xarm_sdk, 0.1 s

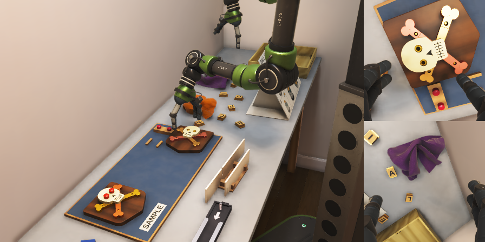R 736 -134 239, 31 4 -95, 94 12 31, 126, tips 0 -75 146, 12 74 147, -12 74 147. L 422 348 84, 0 1 -100, -10 100 1, 99, tips 0 59 145, 12 -58 147, -12 -58 147. Base. Camera -636 1065 815, 72 -48 -50, -57 -82 -4
right.set_servo_cartesian([736.4, -134.0, 239.4, 162.1, 0.1, 97.0])
right.set_gripper_position(850)
right.move_thumb(0.0, -74.8, 145.6)
right.move_index(11.5, 73.6, 146.7)
right.move_middle(-11.5, 73.6, 146.7)
left.set_servo_cartesian([422.5, 347.5, 83.8, 179.6, -0.2, -174.3])
left.set_gripper_position(670)
left.move_thumb(0.0, 58.6, 145.3)
left.move_index(11.5, -57.8, 146.7)
left.move_middle(-11.5, -58.1, 146.7)
base.move(0.0, 0.0, 0.0)

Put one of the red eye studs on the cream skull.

right.set_servo_cartesian([736.8, -133.9, 239.2, 162.0, 0.1, 97.0])
left.set_servo_cartesian([452.8, 368.7, 86.0, 178.6, -0.2, -151.8])
left.set_gripper_position(528)
left.move_thumb(0.0, 46.6, 145.3)
left.move_index(11.5, -45.8, 146.7)
left.move_middle(-11.5, -46.1, 146.7)
